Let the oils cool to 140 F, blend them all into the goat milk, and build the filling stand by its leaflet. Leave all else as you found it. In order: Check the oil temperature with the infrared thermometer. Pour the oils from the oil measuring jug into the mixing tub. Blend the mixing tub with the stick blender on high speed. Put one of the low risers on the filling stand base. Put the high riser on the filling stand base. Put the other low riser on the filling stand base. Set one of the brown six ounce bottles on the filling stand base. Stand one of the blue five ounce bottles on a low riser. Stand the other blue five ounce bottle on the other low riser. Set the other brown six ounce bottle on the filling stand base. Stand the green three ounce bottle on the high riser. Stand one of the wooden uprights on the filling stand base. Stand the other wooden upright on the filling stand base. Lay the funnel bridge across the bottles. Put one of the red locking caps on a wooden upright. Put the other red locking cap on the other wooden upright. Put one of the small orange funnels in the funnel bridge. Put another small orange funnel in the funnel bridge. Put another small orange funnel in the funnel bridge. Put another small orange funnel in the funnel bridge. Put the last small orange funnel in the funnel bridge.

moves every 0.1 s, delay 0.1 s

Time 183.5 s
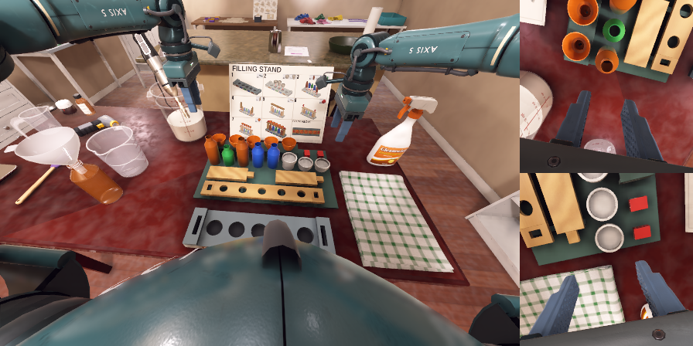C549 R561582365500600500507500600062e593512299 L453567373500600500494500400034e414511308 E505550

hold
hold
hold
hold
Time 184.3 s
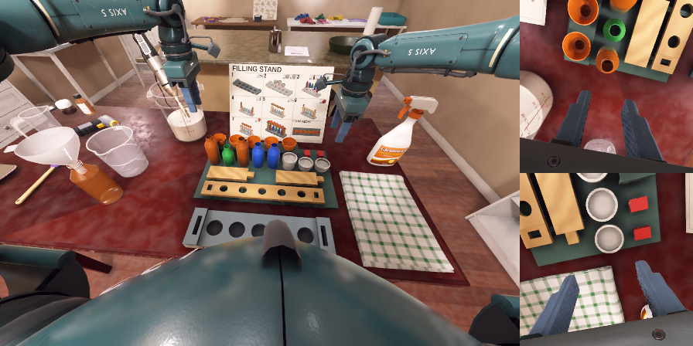C549 R561584365500600500507500600062e593512299 L453568373500600500494500400034e414511308 E505550

R500530502
R500538503500501500500e501526507
R500543503
R500540502500501500500
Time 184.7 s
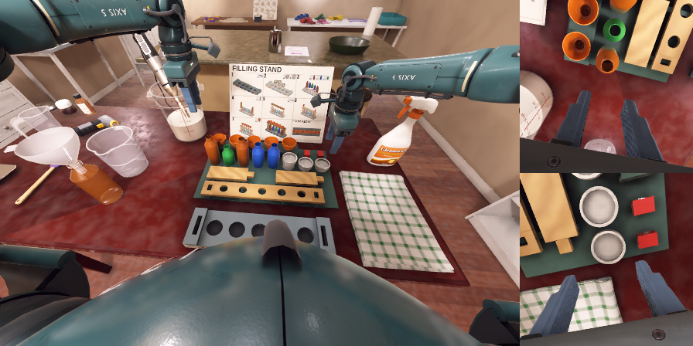C549 R561598366500600500508500600062e593519301 L454568373500600500494500400034e414511308 E505550

R499534502
R499524501
R500515500
R501507500
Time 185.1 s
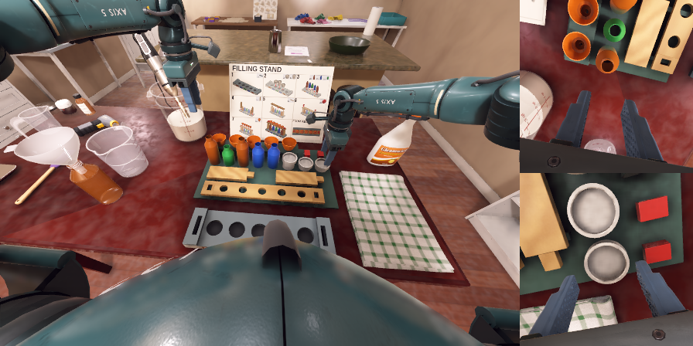C549 R561611367500600500508500600062e592528304 L453568373500600500494500400034e414511308 E505550

hold
hold
R500504500
R500508501
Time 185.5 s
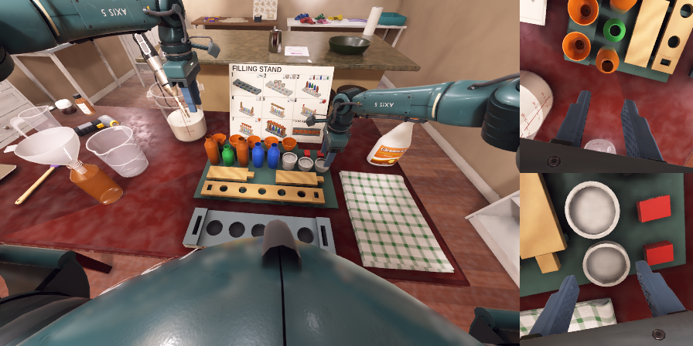C549 R561613367500600500508500600062e592529304 L453568373500600500494500400034e414511308 E505550

R499514501
R499518500
R500516500
R500511500500501500500
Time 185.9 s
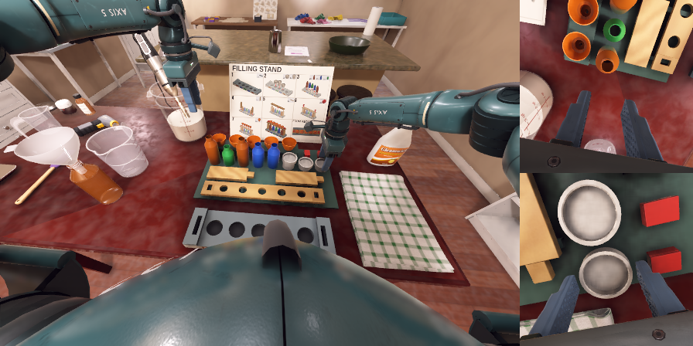C549 R561620367500600500508500600062e590534305 L453568373500600500494500400034e414510308 E505550

hold
hold
R500500500
R500500500500500500491
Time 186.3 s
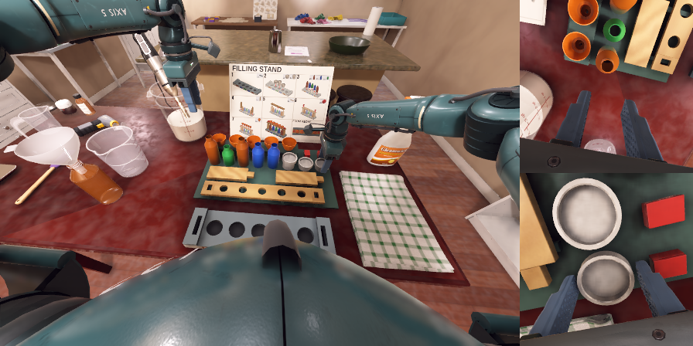C549 R561621367500600500509500600062e590535305 L453568373500600500494500400034e414511308 E505550

hold
hold
R500500500500500500496
R500498500 L503501500500499500528
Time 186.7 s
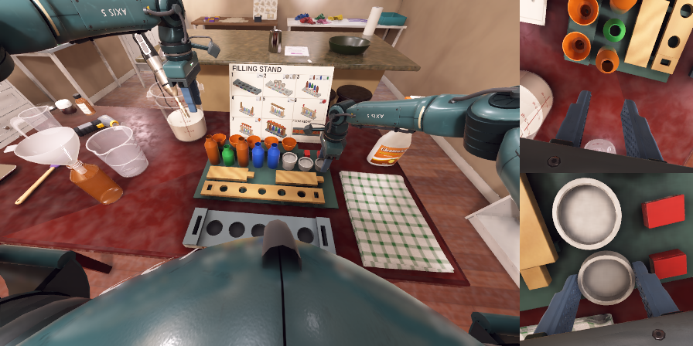C549 R561621367500600500509500600056e590535305 L453568373500600500494500400034e414511308 E505550

R500493500 L509504499500497499500
R498487496 L519508498500495498500
R493481490 L530513497501492498500
R488479482 L541517497501488497500
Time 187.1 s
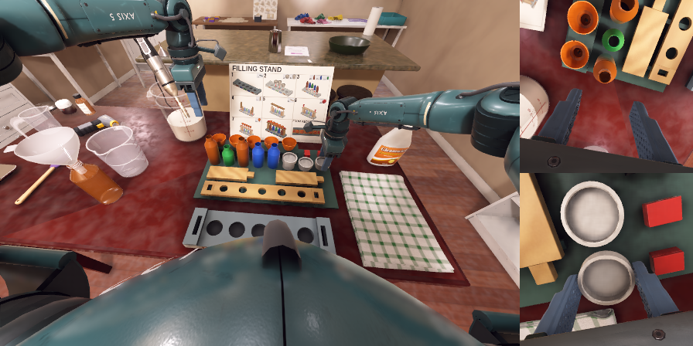C549 R560617366500600500509500600055e591533304 L459570372502600501499501400057e416511309 E505550

R482482473e508476493 L549520496501486496500
R475487464e507478493 L552522496501485496500
R471493457e511489492 L552522496501485496500
R469497454 L553523496501484496500
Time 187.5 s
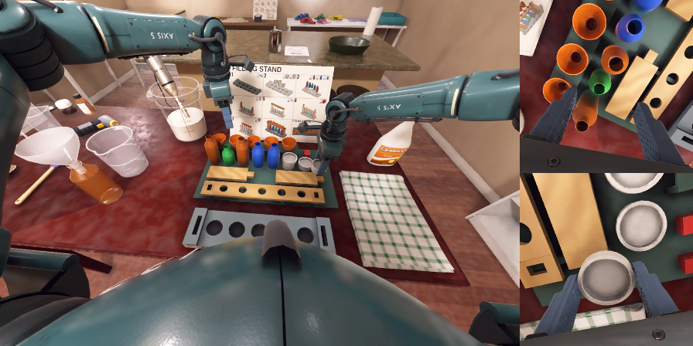C549 R551610352501600500509500600055e595523302 L480579371506600503520502402062e425514313 E505550

R469499454499499501500 L553522496502484496500
R468500454 L552522496502485496500
R468500453 L553523496501485495500e538509505
R468499454 L551525496501485495500e537511503
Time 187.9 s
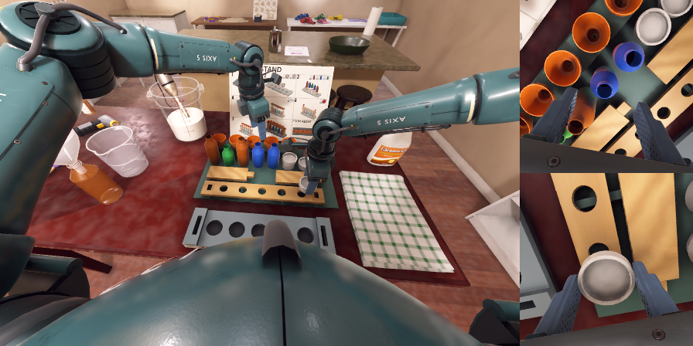C549 R538610332500600500508500600055e596520300 L504589369511599507543502410062e439518317 E505550

R469499454 L548527496502486496500
R469500455 L543529497502488497500
R471502457e476494508 L534528498501490497500
R475504463 L524524499501492498500
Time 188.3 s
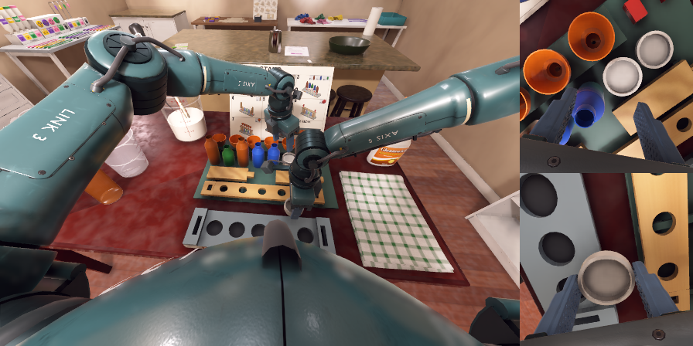C549 R525610312500600500508500600055e589516302 L524601367515598512560501420062e456525318 E505550

R480506471 L515519499501495498500
R487506481 L507511500
R494506490 L502504500
R498505497
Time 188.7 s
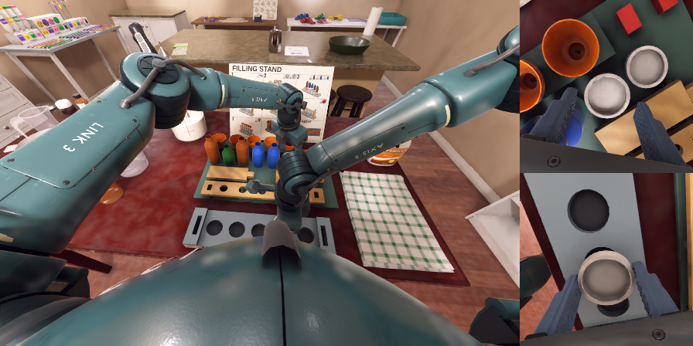C549 R518613301500600500508500600055e580516305 L529608367516598514565500424062e462530317 E505550

R500502499 L500500500
R500500500
hold
hold
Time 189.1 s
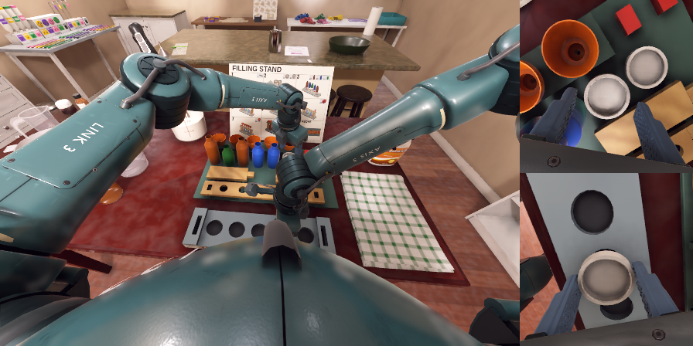C549 R517614301500600500508500600055e579516306 L529608367516598514564500424062e462531317 E505550

R501501500
R502502499
R503504499
R502505499
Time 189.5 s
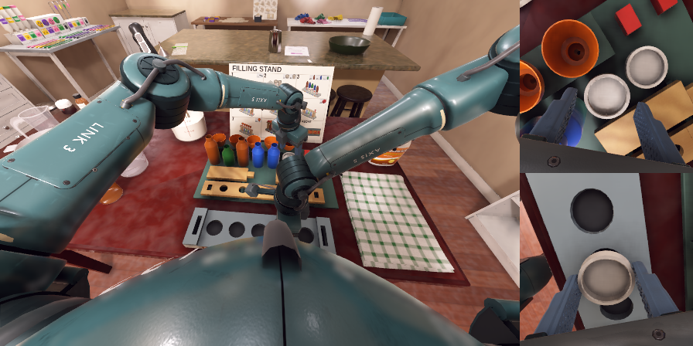C549 R518614300500600500508500600055e579517306 L529608367516598514564500424062e462531317 E505550

R501505499
R500505499
R500506500
R500506500
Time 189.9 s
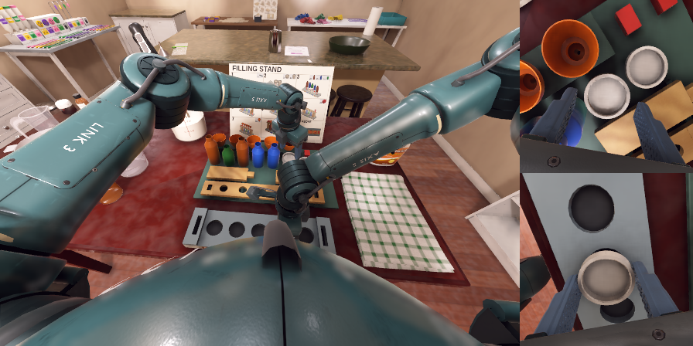C549 R518617300500600500508500600055e579518306 L529608367516598514564500424062e462531317 E505550

R500506500
R500505500
R500505500
R500506500
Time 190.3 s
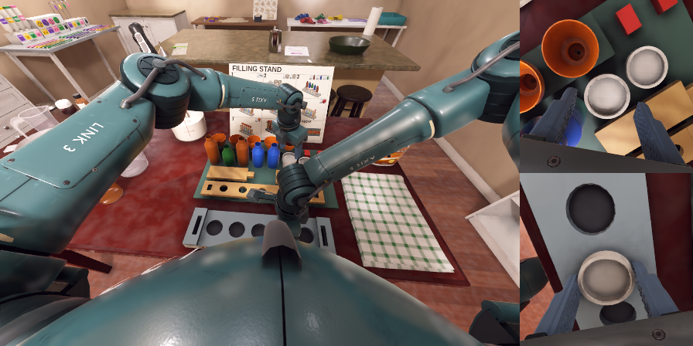C549 R518619300500600500508500600055e579520307 L529608367516598514564500424062e462531317 E505550

R500505500
hold
R500500500
hold
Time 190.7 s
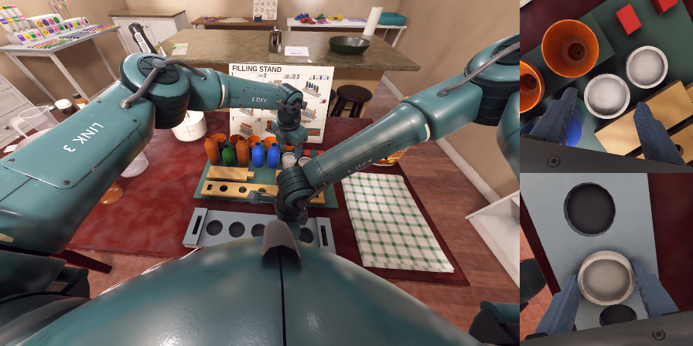C549 R518621300500600500508500600055e578521307 L529608367516598514564500424062e462531317 E505550

hold
hold
hold
hold
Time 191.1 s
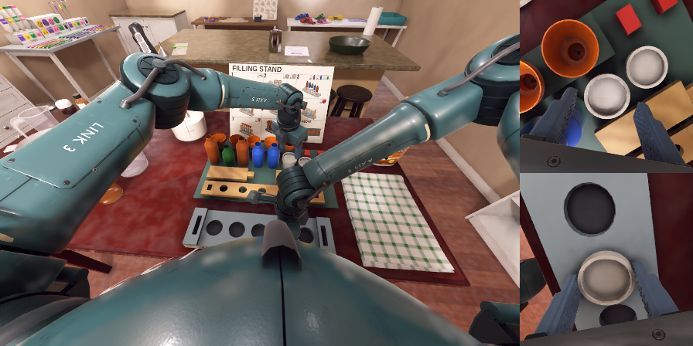C549 R518621300500600500508500600055e578521307 L529608367516598514564500424062e462531317 E505550

L500501500
L501503500
L502508500
L502512499
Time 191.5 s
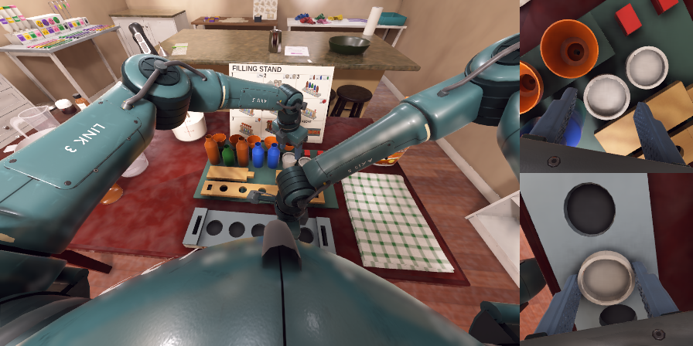C549 R518621300500600500508500600055e578521307 L530609367516598514564500424062e463531317 E505550

L501515499
L500515501
L500513501
R500500500500500500510 L500509500500500500491
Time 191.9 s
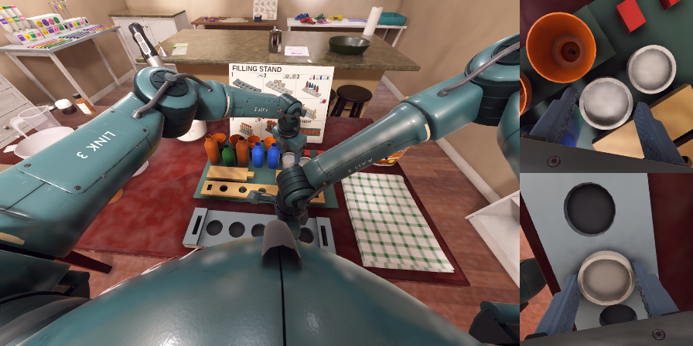C549 R518621300500600500508500600055e578521307 L530615367516598513564500423062e464535317 E505550

R500500500500500500509 L500504500
hold
L500501500500500500497
R500499500 L500500500
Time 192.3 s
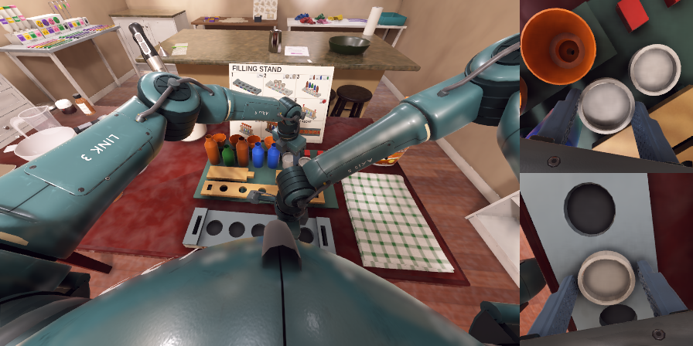C549 R518621300500600500508500600064e578521307 L530617367516598513564500423054e465536317 E505550

R500495500 L500495500
R501490501 L500488500500500500496
R506484503 L499477499500500500508
R513481506500498500497 L497466498
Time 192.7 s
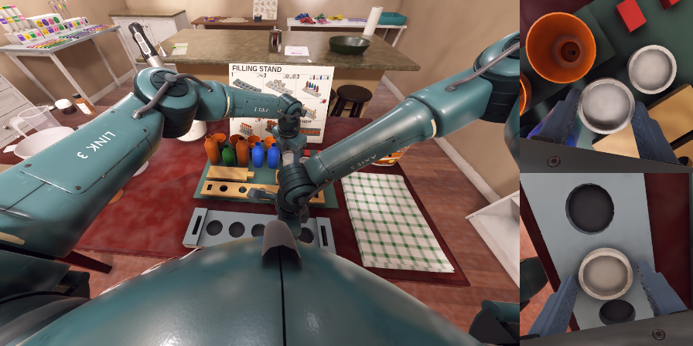C549 R519618300500600500508500600064e579520307 L530613367516598513564500423054e464535317 E505550

R523483513500496500500 L493456497500501500500
R533487519500495500500 L489450495500502500500
R542494525500493500500 L482454491499504500500
R547499531501491500500e544511478 L475462485499505500500
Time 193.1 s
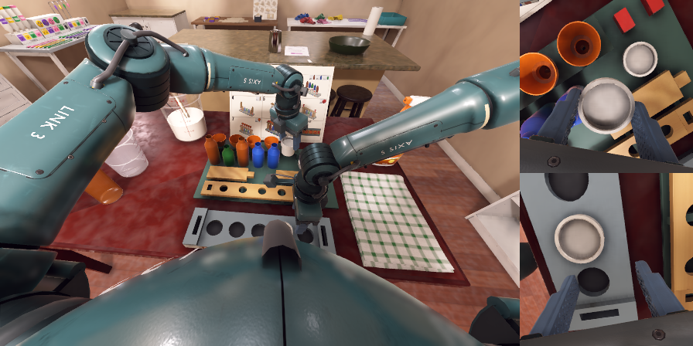C549 R533611309500600500500500600061e595515299 L525592364517598513562500421054e454520317 E505550

R547502536501490500500e539515479 L466477480500507500500
R545502540500489500500e531518482 L460491475500510500500
R538502544500488499500e520519489 L456504469499512500500
R531503548501487499500e505515499 L455513465499513500500
